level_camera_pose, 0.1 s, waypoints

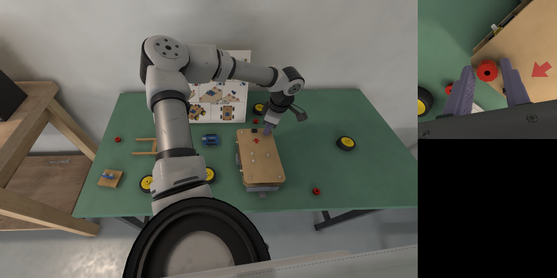R 232 550 445, -1 100 1, -48 0 -88, 31. Base. Head -7 54. Camera 634, 0 81 58, 100 0 0
R558638361499600501452500412031 B500500500 E500500

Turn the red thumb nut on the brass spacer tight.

R558638361499600501491500400031 E501499
